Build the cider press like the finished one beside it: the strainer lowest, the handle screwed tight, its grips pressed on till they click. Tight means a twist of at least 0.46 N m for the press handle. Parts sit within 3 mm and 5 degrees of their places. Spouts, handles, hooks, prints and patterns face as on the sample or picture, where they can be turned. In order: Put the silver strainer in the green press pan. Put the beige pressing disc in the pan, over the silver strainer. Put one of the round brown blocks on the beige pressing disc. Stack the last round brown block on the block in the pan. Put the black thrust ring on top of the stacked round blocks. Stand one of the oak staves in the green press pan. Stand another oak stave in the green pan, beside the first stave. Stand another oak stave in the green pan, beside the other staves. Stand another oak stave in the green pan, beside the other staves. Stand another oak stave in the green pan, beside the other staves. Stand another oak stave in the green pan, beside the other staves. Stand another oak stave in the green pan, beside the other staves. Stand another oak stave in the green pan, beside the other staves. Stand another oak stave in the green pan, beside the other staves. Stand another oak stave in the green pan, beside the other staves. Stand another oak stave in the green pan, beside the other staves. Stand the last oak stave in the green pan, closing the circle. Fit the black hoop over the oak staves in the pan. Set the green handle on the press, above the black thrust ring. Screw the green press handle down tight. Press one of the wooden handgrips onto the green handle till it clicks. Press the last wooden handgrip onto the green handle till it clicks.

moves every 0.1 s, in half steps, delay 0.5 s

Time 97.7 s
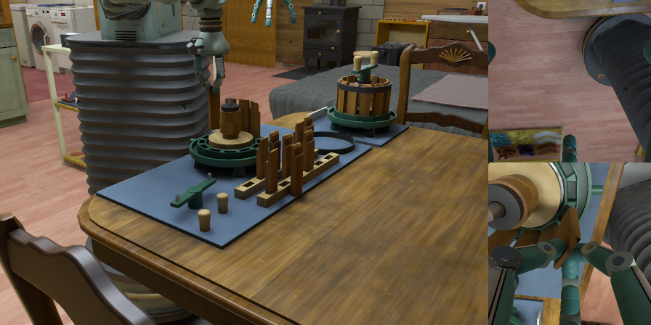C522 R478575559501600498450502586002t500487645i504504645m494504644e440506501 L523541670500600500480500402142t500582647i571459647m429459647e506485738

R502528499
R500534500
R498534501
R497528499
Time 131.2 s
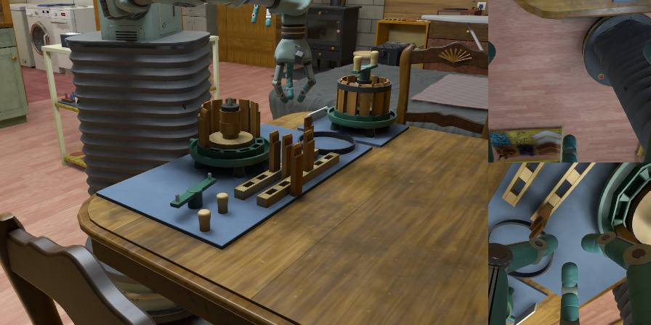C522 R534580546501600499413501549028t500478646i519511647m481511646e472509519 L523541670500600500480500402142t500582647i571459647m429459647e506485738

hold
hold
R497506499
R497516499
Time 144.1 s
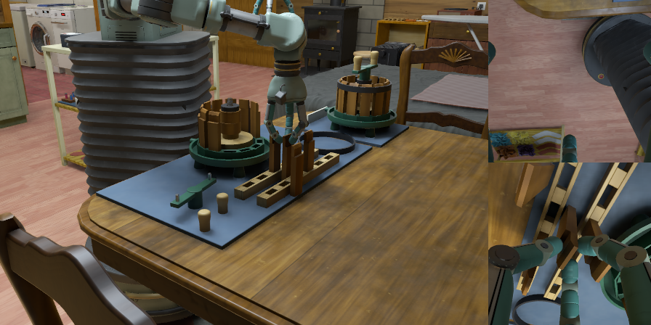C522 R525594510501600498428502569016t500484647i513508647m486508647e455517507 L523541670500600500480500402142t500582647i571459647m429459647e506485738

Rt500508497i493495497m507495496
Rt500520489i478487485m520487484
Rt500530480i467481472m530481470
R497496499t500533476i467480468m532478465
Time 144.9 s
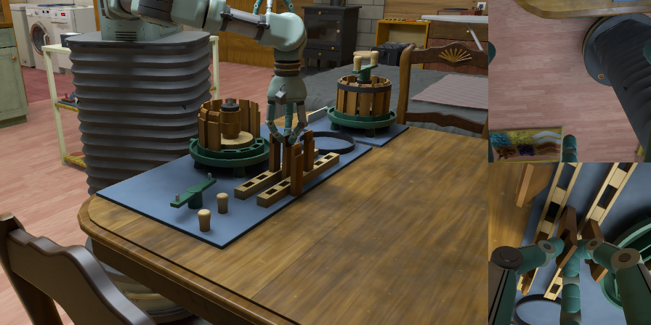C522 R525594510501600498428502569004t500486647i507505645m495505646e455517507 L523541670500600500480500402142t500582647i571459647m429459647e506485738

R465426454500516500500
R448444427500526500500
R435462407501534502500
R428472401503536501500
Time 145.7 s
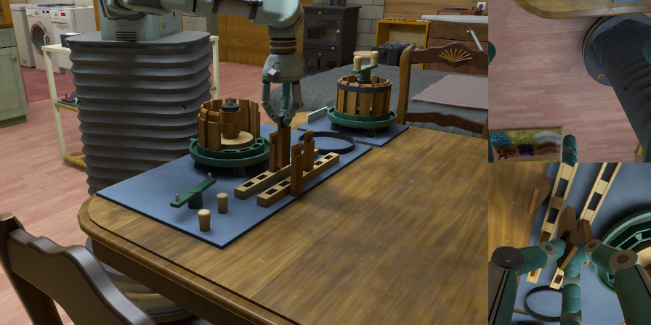C522 R519579501501600498435502576002t500488646i506505644m496505645e447510503 L523541670500600500480500402142t500582647i571459647m429459647e506485738

R450476563500538500500
R456474595500538500500
R457474617500538500500
R458476623501538502500e479492497
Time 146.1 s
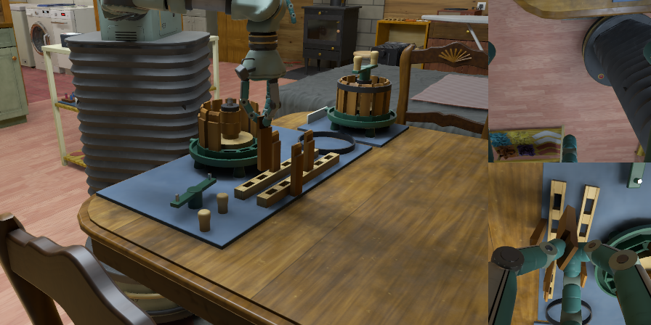C522 R508576489501600499452502587002t500488646i506505644m496505645e438510500 L523541670500600500480500402142t500582647i571459647m429459647e506485738

R460482622501538502500
R465492609501534502500
R475516578500524500500
R484536543
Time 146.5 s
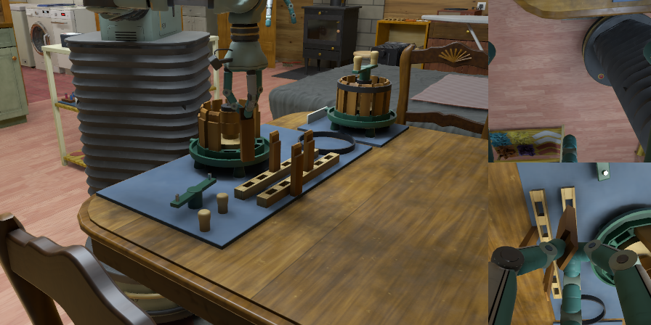C522 R500572496501600499472502596002t500488646i506505644m496505645e429510498 L523541670500600500480500402142t500582647i571459647m429459647e506485738

R492534517503506501500
hold
hold
hold
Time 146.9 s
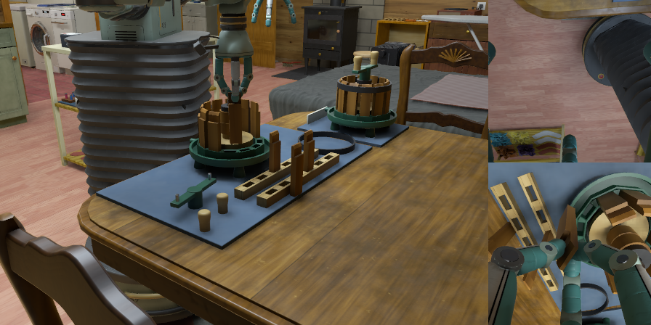C522 R493569517500600498494502600002t500488646i506505644m496505645e426509497 L523541670500600500480500402142t500582647i571459647m429459647e506485738

hold
R496502506498502501500
R493506510
R492514512496504502500
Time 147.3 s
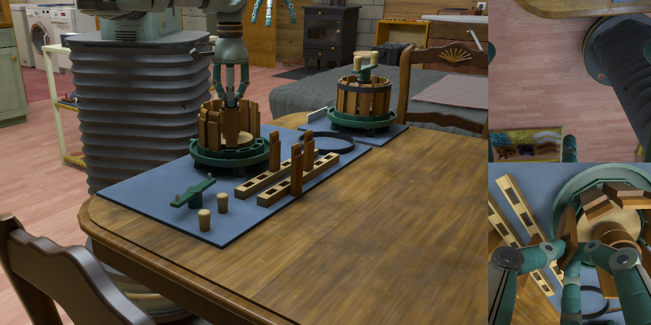C522 R491574522500600498500502600002t500488646i506505644m496505645e426511497 L523541670500600500480500402142t500582647i571459647m429459647e506485738

R493520510
R496530506
R496536502
R498534501
R496530502
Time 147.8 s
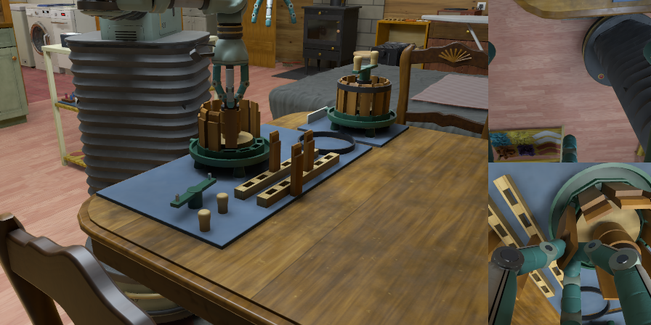C522 R491575523499600498501502600002t500488646i506505644m496505645e427511497 L523541670500600500480500402142t500582647i571459647m429459647e506485738

R498518501
hold
hold
hold
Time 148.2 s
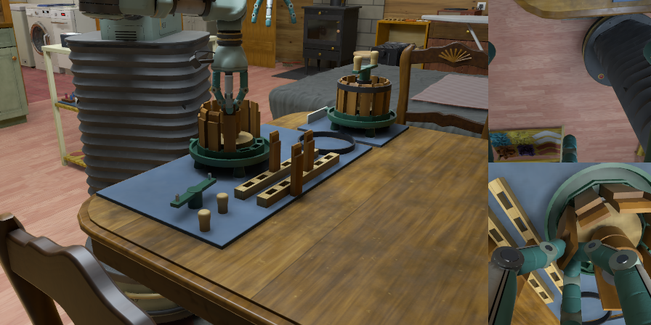C522 R490581524499600497502503600002t500488646i506505644m496505645e428513497 L523541670500600500480500402142t500582647i571459647m429459647e506485738

Rt500524485i475484478m526483476
Rt500508496i490494494m510493494
Rt500499500i501500500m499500500
Rt500498500i502501500m498501500
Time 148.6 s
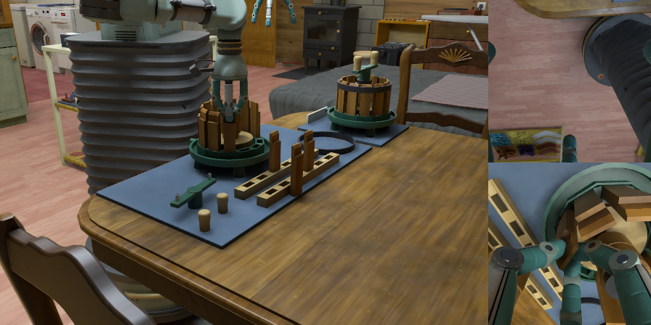C522 R490584524499600497502503600002t500487646i506505645m496505646e428514497 L523541670500600500480500402142t500582647i571459647m429459647e506485738

Rt500497500i502501500m498501500
Rt500497499i503502499m497502499
Rt500493500i507503501m491504500
Ri508503501m490504500
Rt500498501m491503501
Rt500501500i504501501m495501501
R498496501
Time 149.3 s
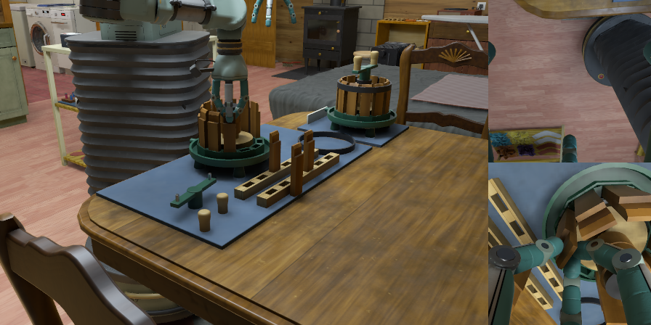C522 R490584524499600497502503600009t500483646i509507645m493507646e428514497 L523541670500600500480500402142t500582647i571459647m429459647e506485738

R498484501i502501501
R499466498
R503442496500498500500
R508428489500494500500t500498500i502501500m498501500
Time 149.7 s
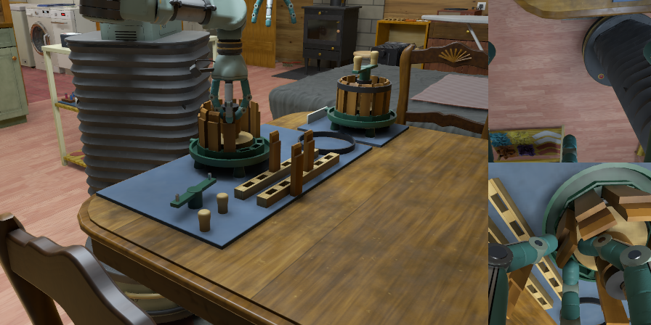C522 R490584524499600497502503600024t500479647i516510646m483511646e428514497 L523541670500600500480500402142t500582647i571459647m429459647e506485738

R525436477500482500500
R542458463501470502500e530474508
R557482451503460501500e540480510
R563498446502456499500e545484512
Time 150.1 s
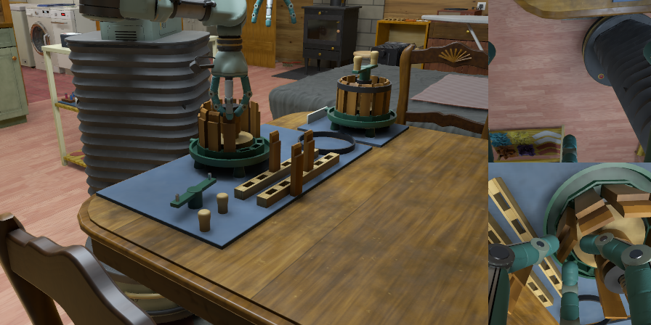C522 R491581524499600497502503600025t500480646i517510647m483510647e428514497 L523541670500600500480500402142t500582647i571459647m429459647e506485738

R565508445501456497500
R564512444499454498500
R564516444499454498500
R564520444499454498500
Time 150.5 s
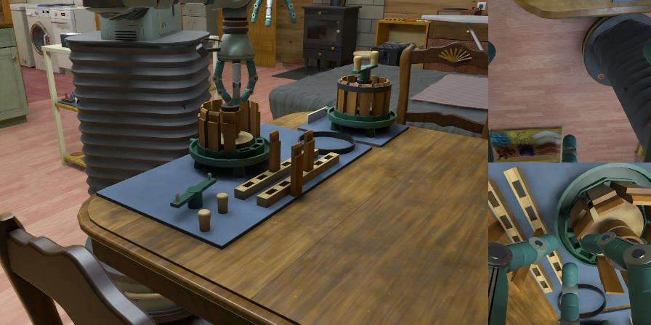C522 R497571519498600498487502599028t500478646i519511647m481511647e431509498 L523540670500600500480500402142t500582647i571459647m429459647e506485738

R565524445499454498500
R563524446499454498500
R563524446499454498500
R561526447501456497500
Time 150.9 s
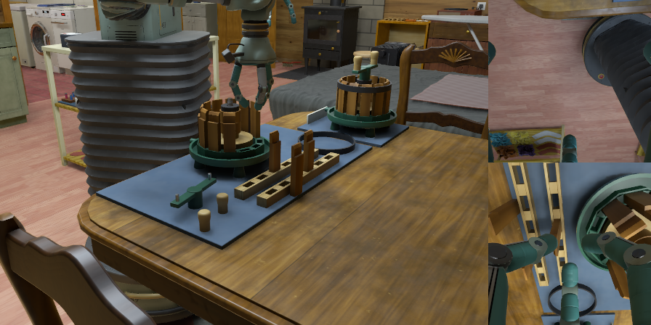C522 R508573509500600498461502592028t500478646i519511647m481511647e439508501 L523541670500600500480500402142t500582647i571459647m429459647e506485738

R551532454501462497500
R539536464499470498500
R521528479
R509514491
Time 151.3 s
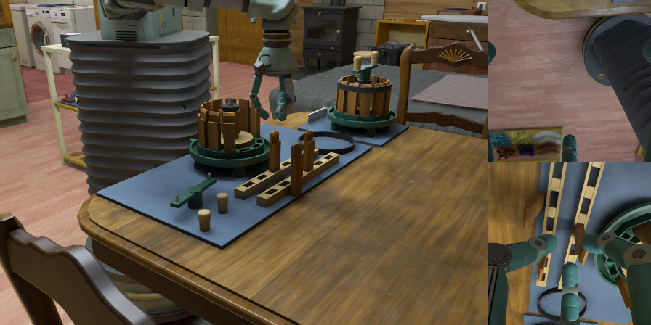C522 R520578500500600498438501578028t500478646i519511647m481511647e450509504 L523541670500600500480500402142t500582647i571459647m429459647e506485738

hold
hold
hold
R497506499
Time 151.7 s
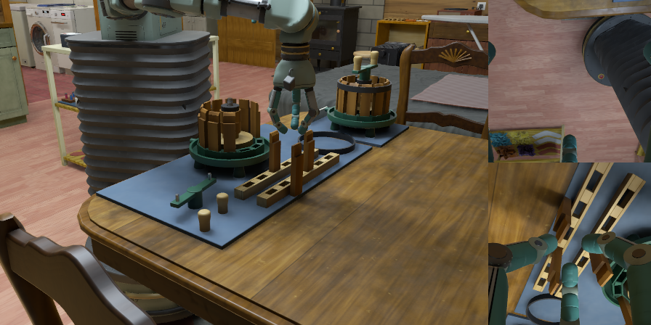C522 R527583494501600499425501566028t500478646i519511647m481511647e458512508 L524541670500600500480500402142t500582647i571459647m429459647e506485738

R497516499
R497534499
R498544501
R498544501
R498532501
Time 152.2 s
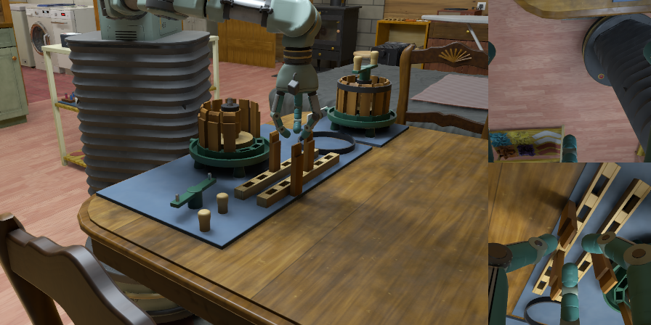C522 R528584493501600499424502565028t500478646i519511647m481511647e459514509 L523541670500600500480500402142t500582647i571459647m429459647e506485738

R498518501
hold
hold
Rt500504500i496498500m504498500
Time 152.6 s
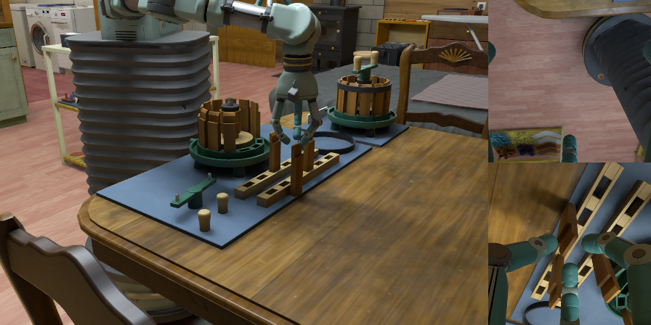C522 R528590493501600499424502565028t500478646i519511647m481511647e460517510 L523541670500600500480500402142t500582647i571459647m429459647e506485738

Rt500505500i496497500m504497500
Ri496497500m504497500
Rt500505500i495497500m504497500
Rt500505500i495498500m505497500
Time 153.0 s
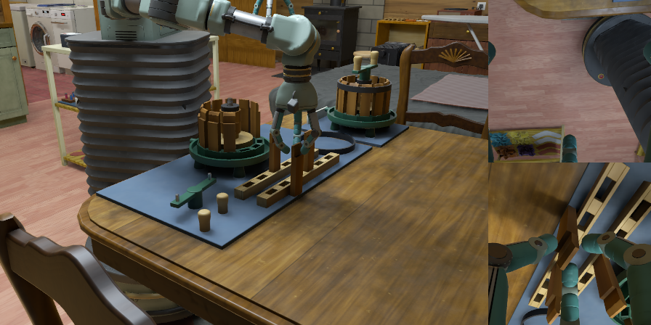C522 R528594493501600499424502565028t500478646i519511647m481511647e461519510 L523541670500600500480500402142t500582647i571459647m429459647e506485738

Rt500505500i495498500
Rt500505500i495497500m505497500
Rt500499500i495496500m501500500
Ri495496499
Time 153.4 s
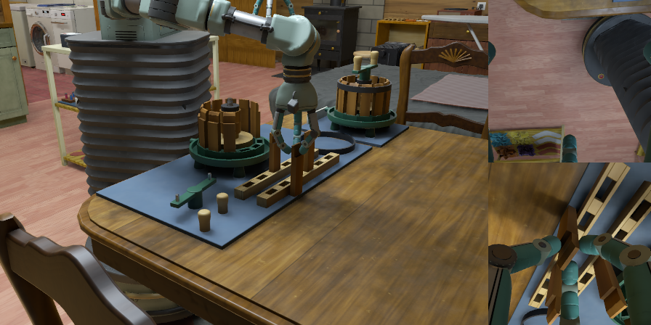C522 R528594493501600499424502565019t500482646i515509647m485509647e461519510 L523541670500600500480500402142t500582647i571459647m429459647e506485738

Rt500499499i494495499
Rt500510496i492495495m510494495
Rt500523488i479487483m524485483
Rt500532480i469481470m534480470
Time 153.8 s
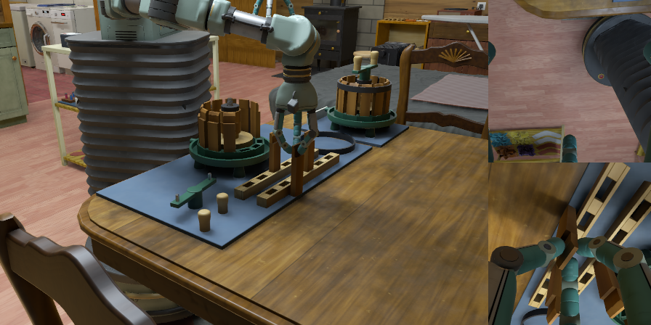C522 R528594493501600499424502565011t500486647i511507648m488507648e461519510 L523541670500600500480500402142t500582647i571459647m429459647e506485738

Rt500532477i468478466m532479469
R498494501i469478467m532479468
R498480501t500530478i467479465m531479468
R496458502t500530479
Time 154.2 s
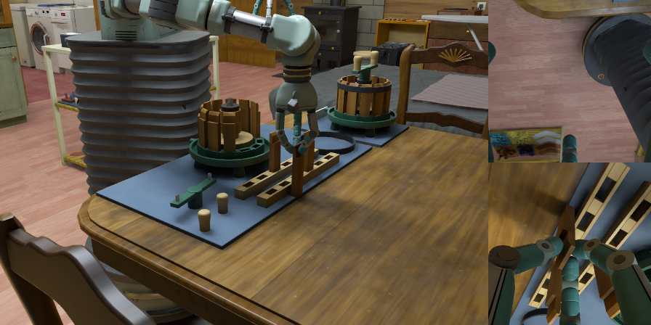C522 R528594493501600499424502565006t500486647i506505647m492506646e460519510 L523541670500600500480500402142t500582647i571459647m429459647e506485738

R492428506500502500500
R486402513500504500500
R474386525500510500500
R464382537500516500500
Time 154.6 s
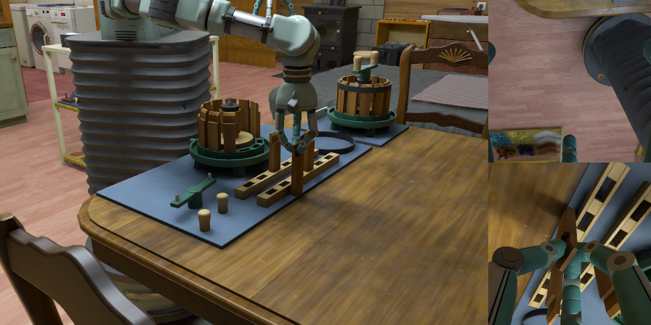C522 R528594493501600499424502565002t500488646i505506646m495506644e460518510 L523541670500600500480500402142t500582647i571459647m429459647e506485738

R457386549501520502500
R453396555501520502500
R443418566501522502500
R434444577500522500500
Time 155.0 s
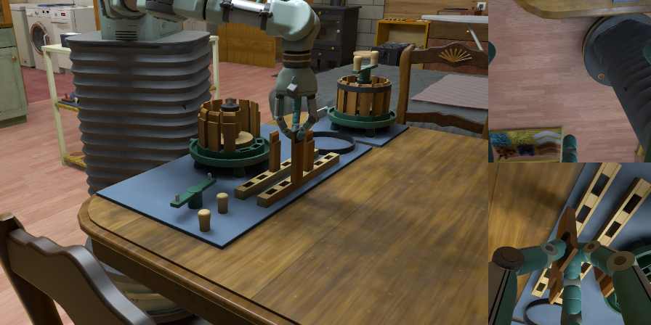C522 R527581494502600498425502566002t500488646i505506646m495506644e457510508 L523541670500600500480500402142t500582647i571459647m429459647e506485738

R425478586502522499500
R423508586502520499500
R428542582503520501500
R437568573501520502500e472528487
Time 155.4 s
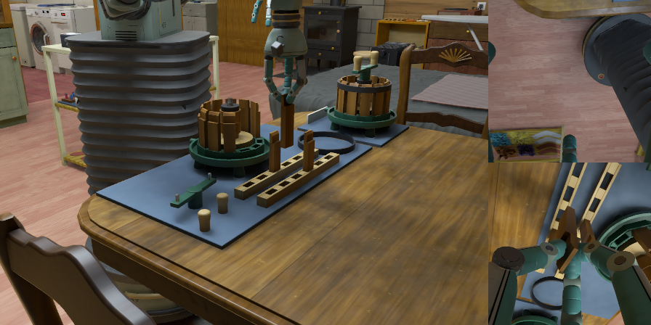C522 R520563502501600498433502574002t500488646i505506646m495506644e448501505 L523541670500600500480500402142t500582647i571459647m429459647e506485738

R456580552501516502500
R473574532
R486550513i468478466
hold
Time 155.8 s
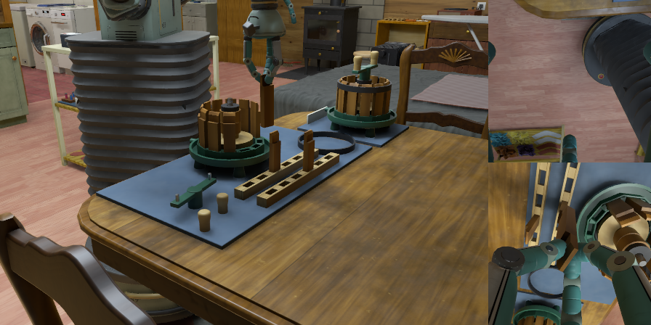C522 R508560517502600498443503582002t500488646i505506646m495506644e438502501 L523541670500600500480500402142t500582647i571459647m429459647e506485738

hold
hold
hold
R493502503500502500500
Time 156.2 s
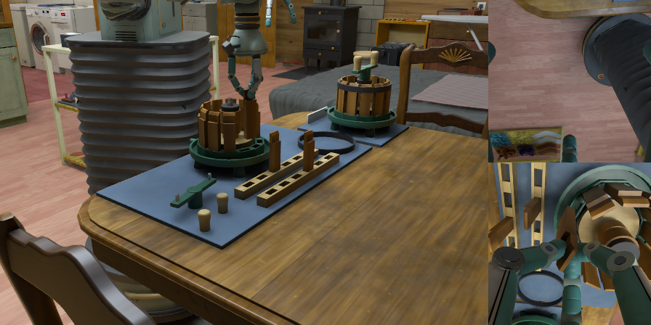C522 R502571525501600498449502586002t500488646i505506646m495506644e436506500 L523541670500600500480500402142t500582647i571459647m429459647e506485738

R487506506498504501500
R484514508
R486520504
R490530502
R496536500
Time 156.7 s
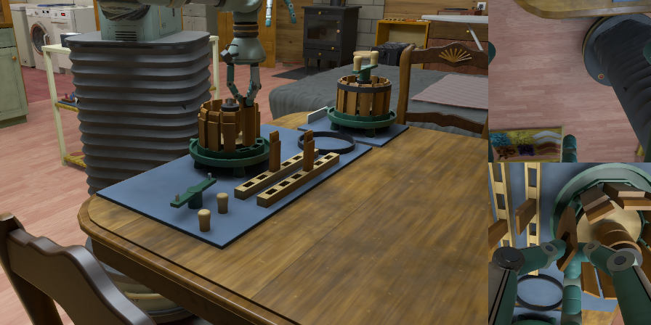C522 R501575525501600498450502586002t500488646i505506646m495506644e436508499 L523541670500600500480500402142t500582647i571459647m429459647e506485738

R497536499
R498530501
R498518501
hold
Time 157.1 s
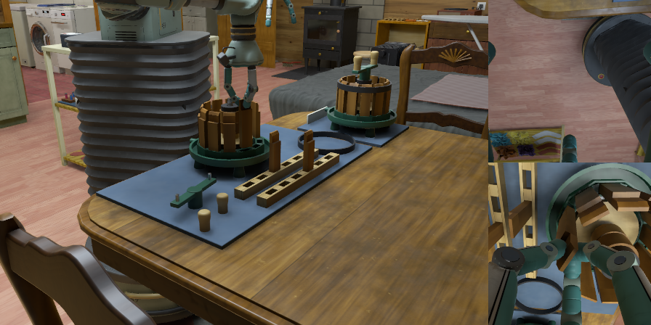C522 R499577526500600498451502587002t500488646i505506646m495506644e435509499 L523541670500600500480500402142t500582647i571459647m429459647e506485738

hold
hold
Rt500523486i474483476m525483478
Rt500508496i490493494m509494494
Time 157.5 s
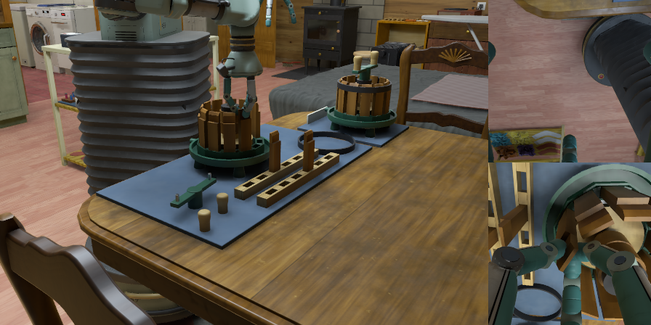C522 R499583526500600497451502587002t500488646i505506646m495506644e435511499 L523541670500600500480500402142t500582647i571459647m429459647e506485738

Rt500499500i501500500m499500500
Rt500498500i502501500m498501500
Rt500497500i503501500m498501500
Rt500497499i503502499m497502499
Rt500493500i509504500m492503501
Rt500493500i509503500m491503501
Rt500497501
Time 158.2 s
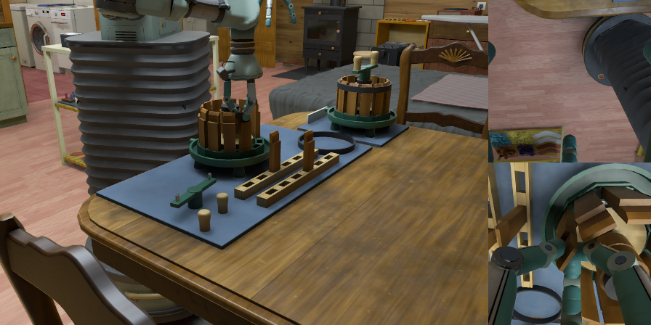C522 R499584526500600497451502587006t500486646i506507646m494507645e436512499 L523541670500600500480500402142t500582647i571459647m429459647e506485738

hold
Rm498500501
R497486499t500501500
R497470499m499500501
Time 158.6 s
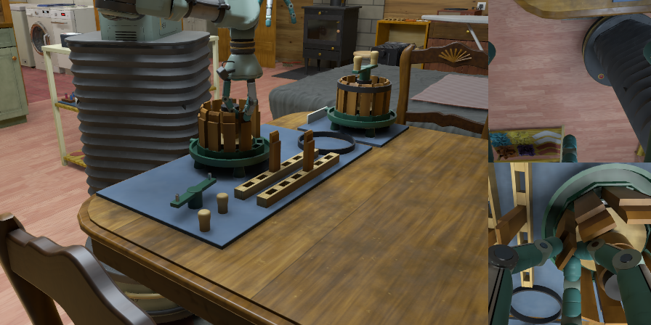C522 R499584526500600498451502587013t500482646i510508646m491509645e436512499 L523541670500600500480500402142t500582647i571459647m429459647e506485738

R499446498
R506430493500496500500t500499500i502501501m498501500
R520436477500488500500
R536454459500478500500
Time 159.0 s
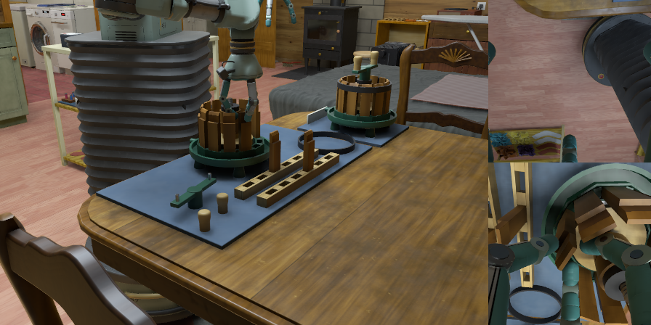C522 R499584526500600498451502587024t500479647i517510646m483511646e435512499 L523541670500600500480500402142t500582647i571459647m429459647e506485738

R552482447500468500500t500499500i501500500m499500500
R561504445500462500500
R561528461502458499500
R559546479502460499500
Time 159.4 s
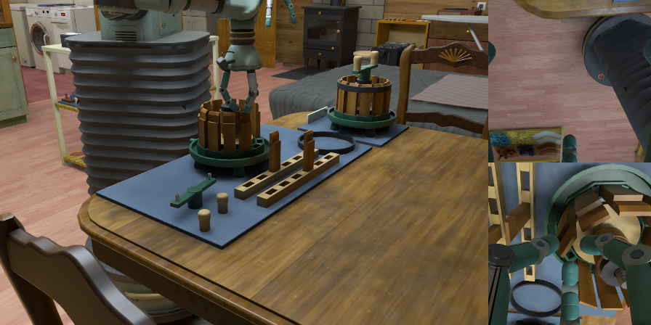C522 R499575526501600498450502587026t500479647i518511646m482511647e435508499 L523541670500600500480500402142t500582647i571459647m429459647e506485738

R546560494501468497500
R534562502499476498500
R517544503
hold
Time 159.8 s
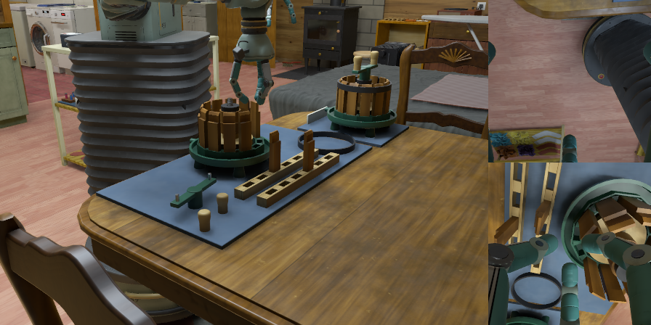C522 R508573517500600498435502576028t500478647i519511647m481511647e441507501 L523541670500600500480500402142t500582647i571459647m429459647e506485738

hold
hold
R497506499
R497518499
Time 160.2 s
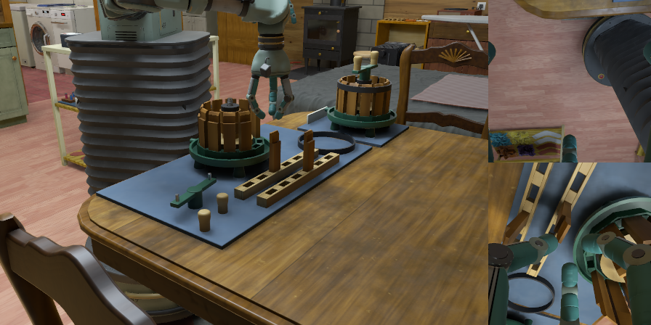C522 R516583516501600499422501563028t500478647i519511647m481511647e448511504 L524541670500600500480500402142t500582647i571459647m429459647e506485738

R497534499
R498544501500498500500e511516504
R498542501
R498532501
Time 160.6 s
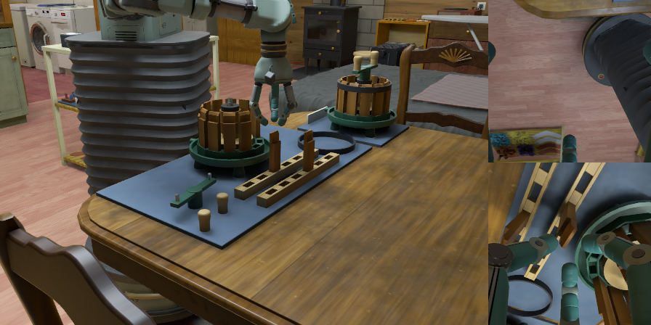C522 R517584516501600499421502562028t500478647i519511647m481511647e448511504 L523541670500600500480500402142t500582647i571459647m429459647e506485738

R497520499
hold
hold
Rt500505500i496498500m504498500
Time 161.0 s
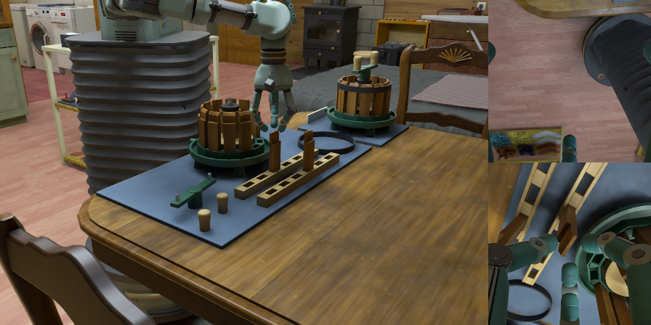C522 R517590516501600499421502561028t500478647i519511647m481511647e449514504 L523541670500600500480500402142t500582647i571459647m429459647e506485738

Ri495497500m505497500
Rt500506500
Rt500506500i495497500m505497500
Rt500505500i495497500m505497500
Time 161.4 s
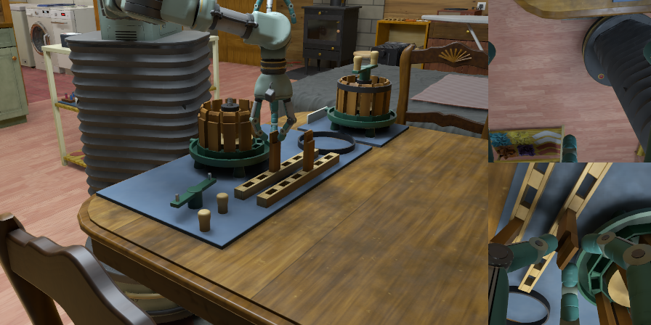C522 R517594516501600499421502561028t500478647i519511647m481511647e450515504 L523541670500600500480500402142t500582647i571459647m429459647e506485738

Rt500505500i495497500m505497500
Rt500500499i499499499m505497499
R498498501t500500499m506496499
Rm506496499
